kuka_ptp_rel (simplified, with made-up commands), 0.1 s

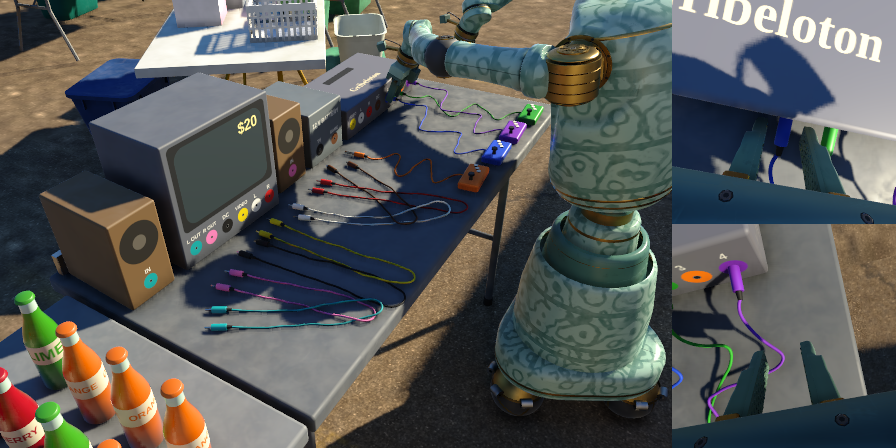R joints 118 47 -119 110 -128 70 -130, 567 -233 79, 38 1 -93, 1 -100 0, 32. L joints 96 -8 -96 48 94 -82 86, 658 -59 51, 36 -2 -93, 1 -100 2, 32. Torso joints 230. Base. Camera -146 1423 804, 46 -66 -59, -84 -55 -4

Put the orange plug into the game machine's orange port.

R: PTP_REL {A1 -0.16, A2 -0.62, A3 0.14, A4 -0.04, A5 -0.09, A6 0.07, A7 0.34}
L: PTP_REL {A1 1.51, A2 1.21, A3 -1.46, A4 2.94, A5 1.53, A6 -0.10, A7 1.73}
